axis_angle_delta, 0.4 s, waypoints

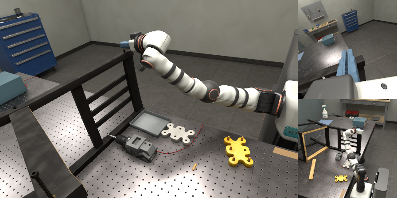R 257 -702 363, -25 -95 -20, -97 25 1, 3. Camera 876 -182 627, -68 -47 -56, -51 86 -10

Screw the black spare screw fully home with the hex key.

position: 0.0 -0.1 -0.4; rotation: 0.23 -0.19 0.95 4.5; gripper: 0.0
